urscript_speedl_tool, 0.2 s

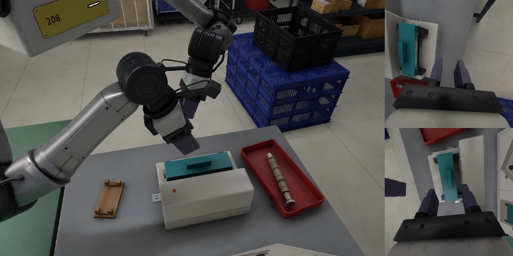R -18 403 415, 42 90 9, 22 0 -98, 50. L -23 449 565, -31 90 -31, -20 26 94, 28. Base. Camera 583, -1 67 74, 100 1 0

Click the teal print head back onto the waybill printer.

speedl(in_tool([-0.008, -0.002, -0.076, 0.00, 0.00, 0.00]), a=5) # right
rq_move(118) # right
speedl(in_tool([0.000, 0.000, 0.000, 0.00, 0.00, 0.00]), a=5) # left
rq_move(180) # left
set_base([0.000, 0.000, 0.00])
